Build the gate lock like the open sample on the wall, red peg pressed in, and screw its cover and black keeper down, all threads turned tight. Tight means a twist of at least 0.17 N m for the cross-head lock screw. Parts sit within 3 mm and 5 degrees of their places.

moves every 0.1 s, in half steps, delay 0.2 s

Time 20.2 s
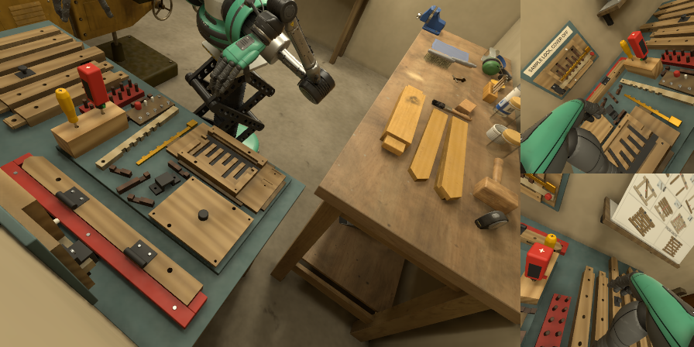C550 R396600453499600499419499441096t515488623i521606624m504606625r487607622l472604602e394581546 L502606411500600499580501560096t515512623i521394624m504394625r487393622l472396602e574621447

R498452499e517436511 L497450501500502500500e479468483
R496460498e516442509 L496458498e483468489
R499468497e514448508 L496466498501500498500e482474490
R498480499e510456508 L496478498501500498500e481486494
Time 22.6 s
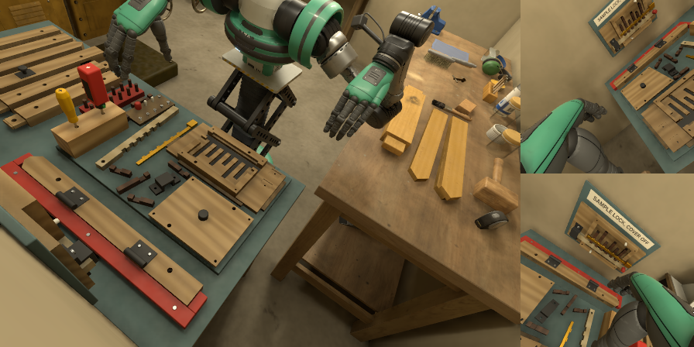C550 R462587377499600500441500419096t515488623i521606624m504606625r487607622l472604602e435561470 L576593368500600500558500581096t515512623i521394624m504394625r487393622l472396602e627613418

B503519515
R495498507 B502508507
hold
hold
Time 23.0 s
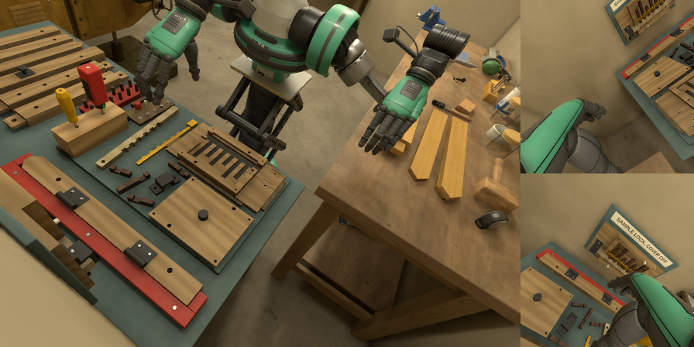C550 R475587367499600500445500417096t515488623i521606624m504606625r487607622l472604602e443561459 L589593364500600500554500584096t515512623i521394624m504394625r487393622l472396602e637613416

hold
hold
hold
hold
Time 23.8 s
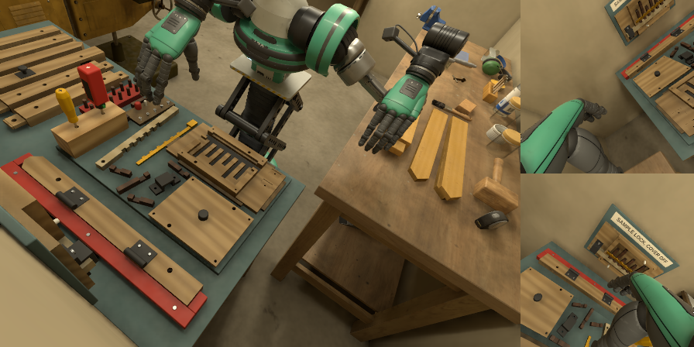C550 R474587368500600500445500416096t515488623i521606624m504606625r487607622l472604602e443561459 L587592365501600500554500584096t515512623i521394624m504394625r487393622l472396602e637613416

R508510501499502487500
R512516503498506478500e485508511
R515522506499510467500e482506512
R522524509499514454500e475510518
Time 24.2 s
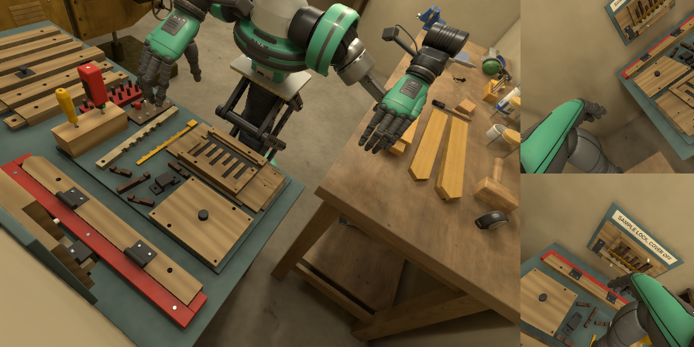C550 R476590368512599498443506418096t515488623i521606624m504606625r487607622l472604602e441563460 L588593365501600500554500584096t515512623i521394624m504394625r487393622l472396602e637613416

R530528512500518444500e469516522
R534524516502524434500e463520526
R536518522508530423500e461524531
R536508523514536415500e458528539
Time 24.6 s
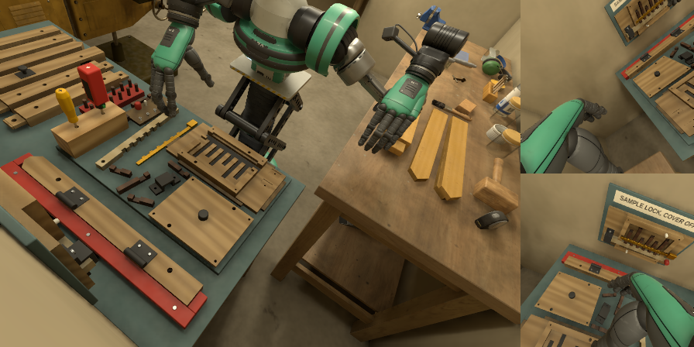C550 R483595370548588495439529426096t515488623i521606624m504606625r487607622l472604602e435566465 L588593365501600500554500584096t515512623i521394624m504394625r487393622l472396602e637613416

R531500524519544406500e459528541
R522488524527552399500e458530550
R512472524534558391500e457534558
R495472522545560387500e459536561
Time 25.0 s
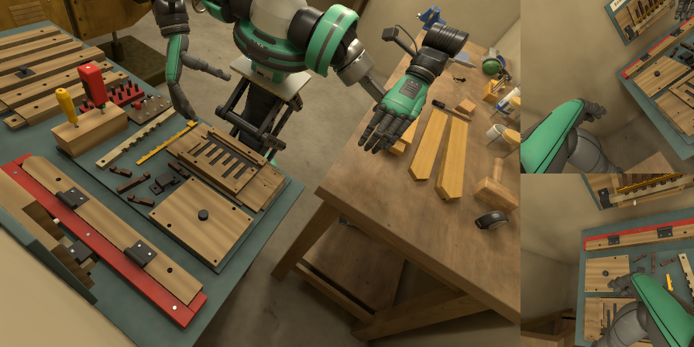C550 R492593375590539480456575451096t515488623i521606624m504606625r487607622l472604602e426572474 L587592364501600500554500584096t515512623i521394624m504394625r487393622l472396602e637613417

R472470515553562383500e462538565
R450470510561566380500e466534571
R432486508568566377500e471538570
R414494510571564376500e477530577
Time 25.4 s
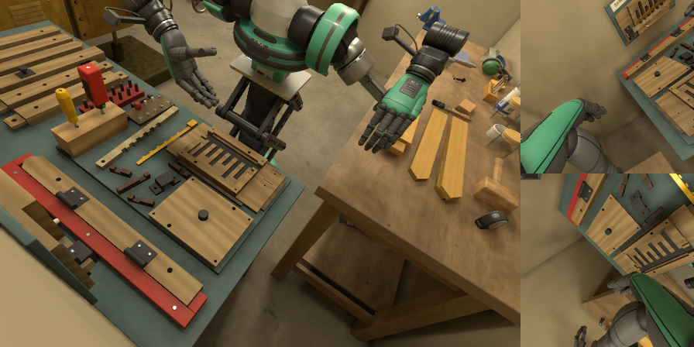C550 R487585376575476438525597493096t515488623i521606624m504606625r487607622l472604602e418579488 L588593365501600500554500584096t515512623i521394624m504394625r487393622l472396602e637614416

R401516513574560375500e481530577
R397534518574558375500
R399558525572558378500
R404568534571556382500
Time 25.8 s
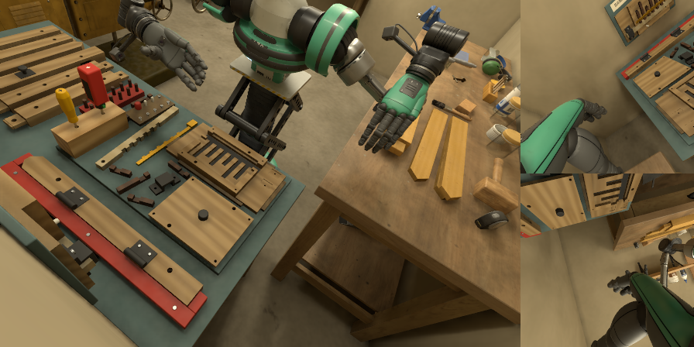C550 R463587378509481402594534502096t515488623i521606624m504606625r487607622l472604602e413586505 L588593365501600500554500584096t515512623i521394624m504394625r487393622l472396602e637614416

R414580545566554387500
R428584553560552393500
R444586557554550401500
R456582560549546412500
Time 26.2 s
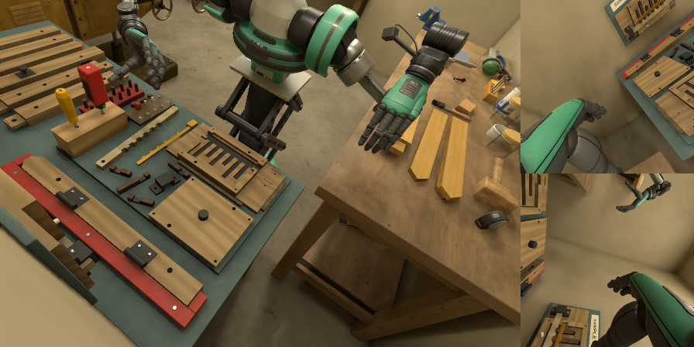C550 R441609389477546414576453454096t515488623i521606624m504606625r487607622l472604602e413589520 L588592365501600500554500584096t515512623i521394624m504394625r487393622l472396602e637614416

R469576559543542423500
R481566555537538433500
R488554549532532444500
R493542543525526456500
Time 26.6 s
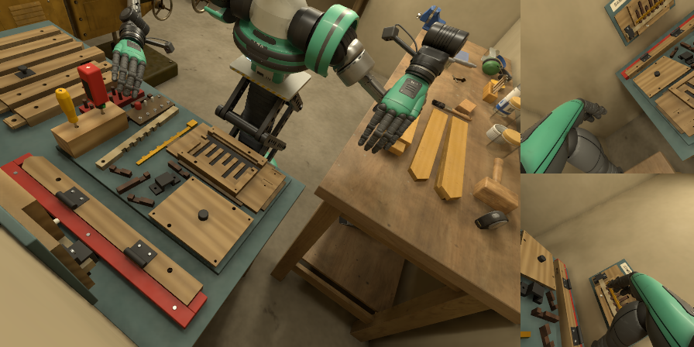C550 R436625401489577437530442424096t515488623i521606624m504606625r487607622l472604602e416590531 L588592365501600500554500584096t515512623i521394624m504394625r487393622l472396602e637614416

R498530532517520468500
R499518519512512481500
R499508508
R501502503503500499500
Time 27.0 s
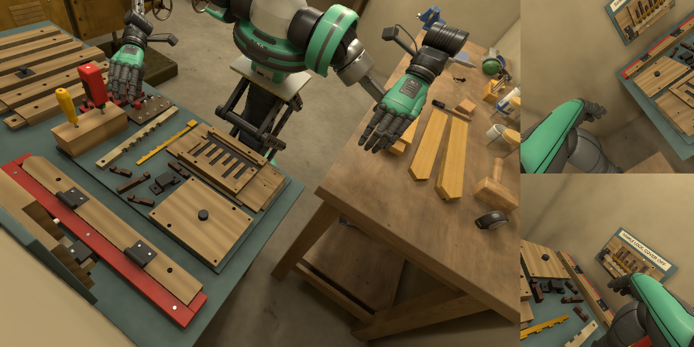C550 R435632409501586449503449414096t515488623i521606624m504606625r487607622l472604602e417590536 L588592365501600500554500584096t515512623i521394624m504394625r487393622l472396602e637614416

R500500500500500500500
hold
hold
hold
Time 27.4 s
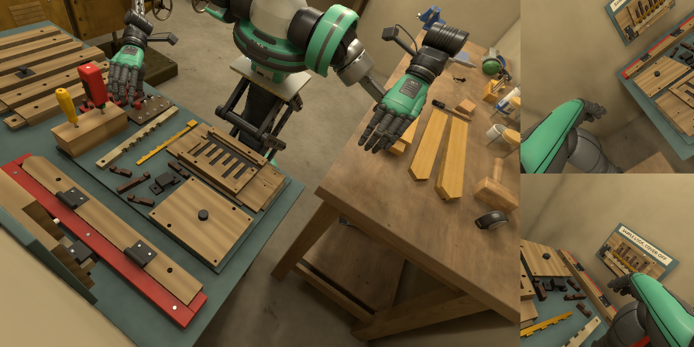C550 R435633409502587450503450414096t515488623i521606624m504606625r487607622l472604602e417590536 L588592365501600500554500584096t515512623i521394624m504394625r487393622l472396602e637614416

Ri501500500r500489501l500498501
Ri502500500m501500500r500458494l502476507
Ri502500500m502500500r502437467l506446496
Rm502500500r503451448l507440468
Rr502479458l505463455
Rl501490466
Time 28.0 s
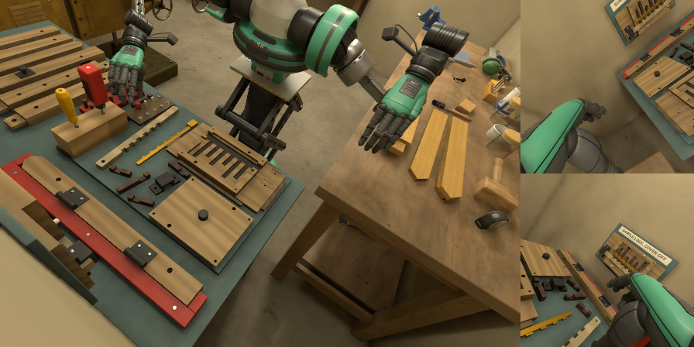C550 R435633409502586450503450414096t515488623i523606624m505606625r489549601l476560605e417590536 L588592365501600500554500584096t515512623i521394624m504394625r487393622l472396602e637614416

hold
Ri500498501r500501495l500501494
R502504501504496502500t500506501i500491501m500494500
R503510503506488500500t500511501i500486501m500488500
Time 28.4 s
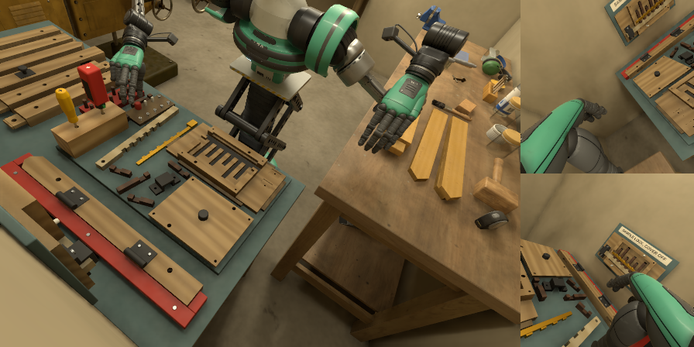C550 R435633409502586450503450414096t515488623i523606624m506606625r490539570l478538562e417590536 L588592365501600500554500584096t515512623i521394624m504394625r487393622l472396602e637614416

R503516503509482499500t500512501i501488500m500488500
R502520505513478501500t500513500i501490500m500488500
R504522506512474503500t500512500i500489500m500488500
R504522506512474503500t500513500i500489500m500488500
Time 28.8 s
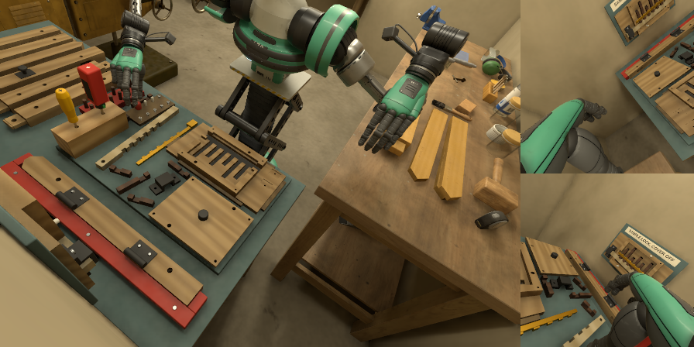C550 R436636410506589455512455412078t515500624i524590626m506594625r490540566l478539560e416589534 L588592365501600500554500584096t515512623i521394624m504394625r487393622l472396602e637614416

R504520506512474503500t500512500i500489500m500488500
R506520507511474505500t500511500i500490500m500488500
R508520508511474505500t500509500i500494500m500495500
R506522507511474505500t500502500i500497500m500495500
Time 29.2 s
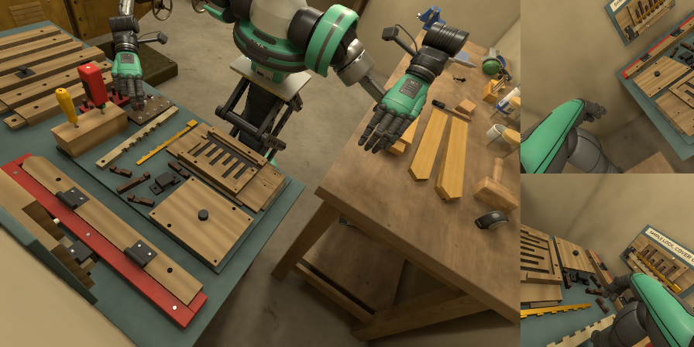C550 R437641411511593465530463412047t515515624i524576626m506578625r490540566l478539560e415589530 L588592365501600500554500584096t515512623i521394624m504394625r487393622l472396602e637614416

R506522507511474505500t500502500i500499500
R506520507510474506500t500504499i500496499m500496499e495496474
R506520507510474506500t501516497i499491498m500492498r500500497l501501498
R504520506510476506500t500501500i500501500m501500500r500499500l501500500
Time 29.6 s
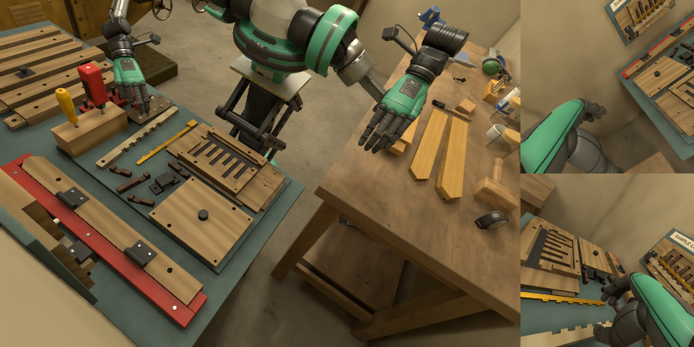C550 R439646413514596476548472417036t515521624i524572626m506572625r490540566l478539560e414590525 L588592365501600500554500584096t515512623i521394624m504394625r487393622l472396602e637613416

R506524507510476508500t500496501i500504501m500502501r500500501
R506520507510474508500m500504501l500500501
R506518507510474508500
R506518507509476510500
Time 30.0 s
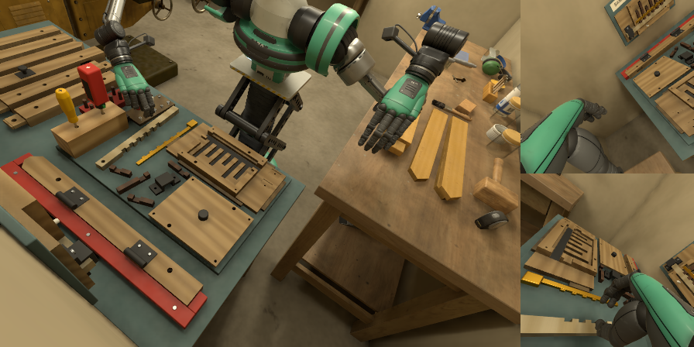C550 R440651415512598485565481426031t515524624i524571625m506570625r490540566l479539560e413591518 L588593365501600500554500584096t515512623i521394624m504394625r487393622l472396602e637613416

R508518508509476510500
R506518507507476509500
R506522507507476509500
R506524507507476509500
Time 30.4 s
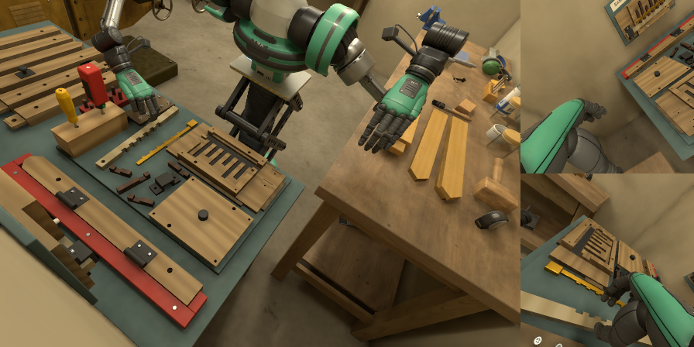C550 R441655417507600494578491439034t515523624i524571626m506571625r490540566l479539560e413591512 L588592365501600500554500584096t515512623i521394624m504394625r487393622l472396602e637613416

R507520505505480509500
R503516503502488505500
R503510503501494503500
hold
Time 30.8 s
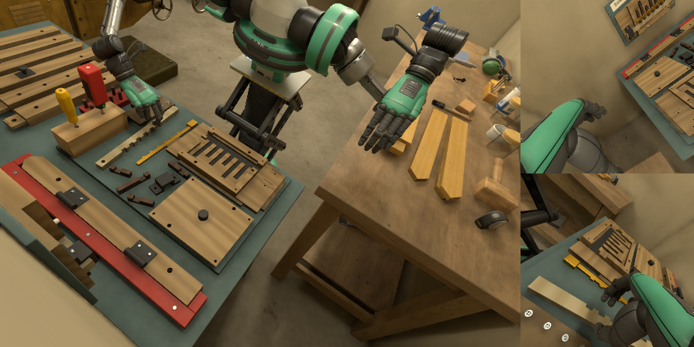C550 R442660418501600499588499452034t515523624i524571626m506571625r490540566l479539560e413592508 L588592365501600500554500584096t515512623i521394624m504394625r487393622l472396602e637613416

hold
R500500500
R500512500
R500526500502498501500
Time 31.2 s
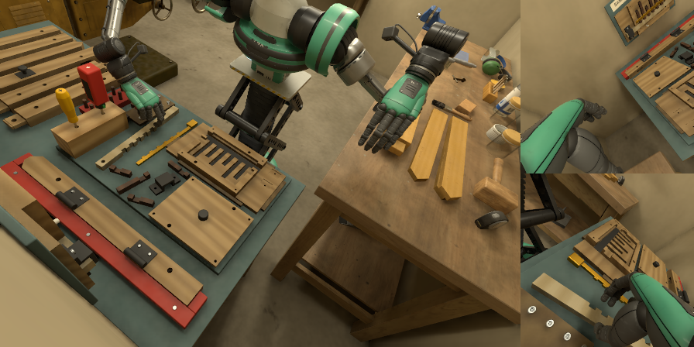C550 R442661418500600499588500453034t515523624i524571626m506571625r490540566l479539560e414593508 L588592365501600500554500584096t515512623i521394624m504394625r487393622l472396602e637613416

R502530501e501504492
R502526501500500500500e501502492
R500518500
R500510500
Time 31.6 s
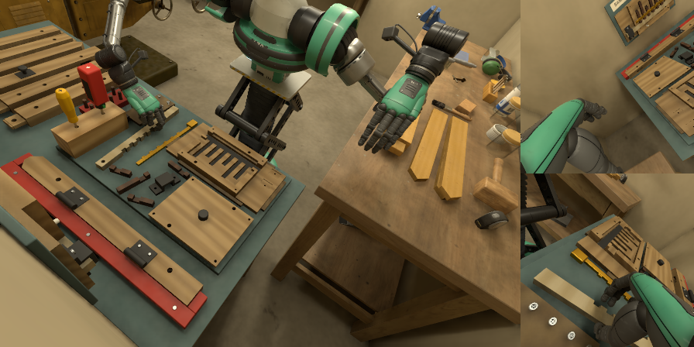C550 R442666418500600500589500454034t515523624i524571626m506571625r490540566l479539560e414594506 L588592365501600500554500584096t515512623i521394624m504394625r487393622l472396602e637613416

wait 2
R500500500
hold
Rt500503500i500497500m500497500
Rt500506500i500494500m500495500
Ri500494500m500495500
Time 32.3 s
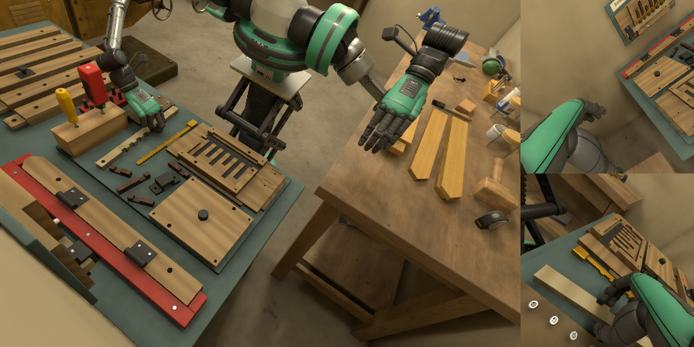C550 R442668418500600500589500454034t515523624i524571626m506571625r490540566l479539560e414594506 L588592365501600500554500584096t515512623i521394624m504394625r487393622l472396602e637613416

Rt500505500i500494500m500495500
Rt500499500i500494500m500495500
Ri500499500m500495500
R499500502t500507498i500496499m500498499
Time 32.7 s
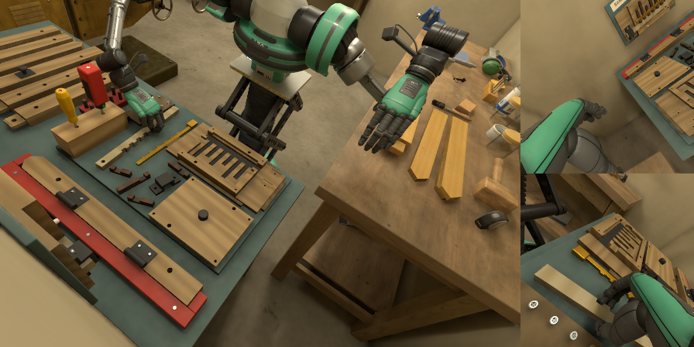C550 R442668418500600500589500454022t515528625i524565626m506565625r490540566l479539560e414594506 L588592365501600500554500584096t515512623i521394624m504394625r487393622l472396602e637613416

Rt502520494i499493497m500495497r500500497l500500498
Rt502524493i499490497m500493497l501500497
Rt502521494i498490497m500492497r500500497
Rm499491496r500500497l501501497
